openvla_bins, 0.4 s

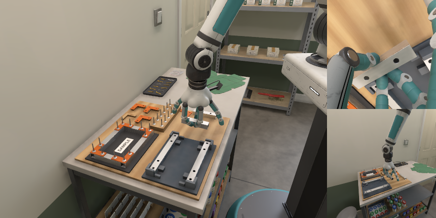R 114 44 881, 2 81 58, -40 54 -74, 16, tips 0 -18 146, 91 -29 145, 8 13 146, -8 13 146, -91 -30 144. Base. Camera 560, -3 -87 -50

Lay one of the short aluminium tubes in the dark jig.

114 155 101 137 126 130 2 128 128 128 128 128 128 129 128 129 127 127 129 128 128 128 128 128 128
